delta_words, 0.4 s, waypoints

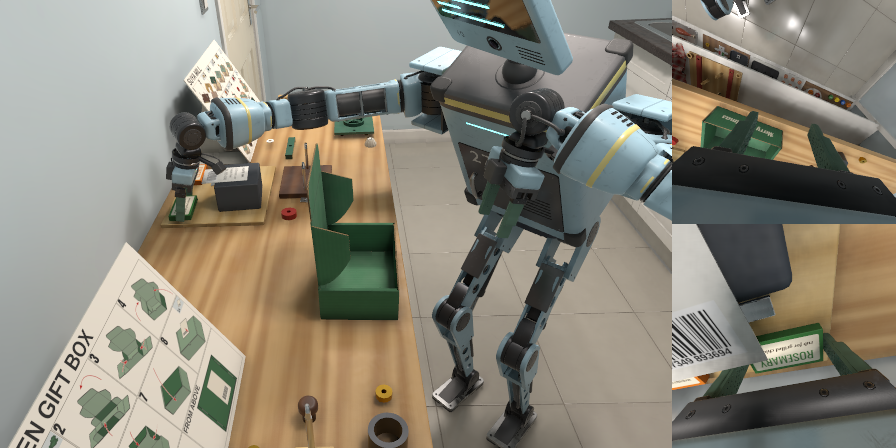R -418 702 1159, -23 97 -1, 5 0 -100, 99. L 270 544 811, -22 97 -5, 18 -1 -98, 70. Base. Camera 729, -2 56 83, 100 4 0

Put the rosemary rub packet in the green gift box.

R right 1 up 42 tipaway 0 close 3 L right 0 B500500500
